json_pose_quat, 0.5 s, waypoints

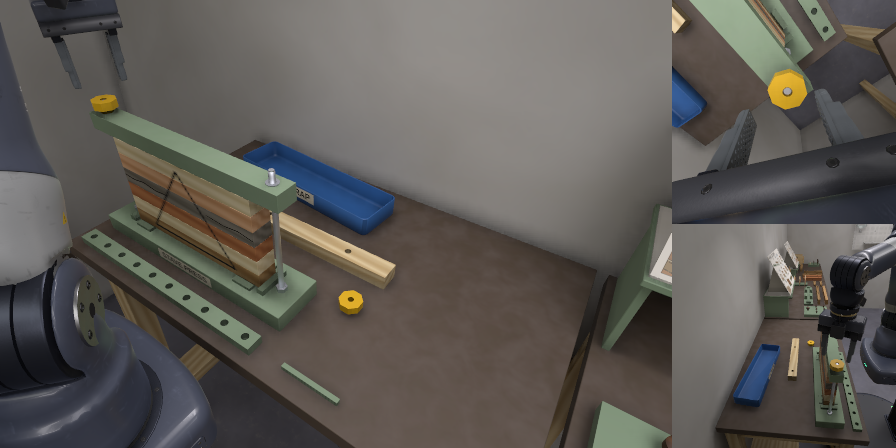R 372 368 1106, 1 0 -100, -93 36 -1, 60. Base. Camera 26 -363 1363, 64 45 -62, 58 -81 2
{"arm": {"position": [0.372, 0.368, 1.106], "rotation": [0.003, -0.564, 0.826, -0.005], "gripper": 0.060}, "base": [0.000, 0.000, 0.000]}

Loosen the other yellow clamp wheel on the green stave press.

{"arm": {"position": [0.366, 0.365, 1.066]}}
